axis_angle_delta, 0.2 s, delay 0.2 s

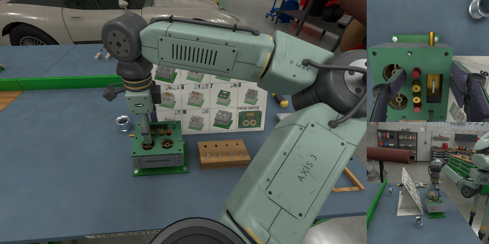R 523 185 976, 1 0 -100, 96 29 1, 71. Base. Head 13 45. Camera 236 18 1316, 69 15 -70, 22 -98 0

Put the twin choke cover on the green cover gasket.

position: 0.0 0.0 0.0; rotation: 0.97 0.23 0.03 0.2; gripper: 8.1
base: 0.0 0.0 0.0
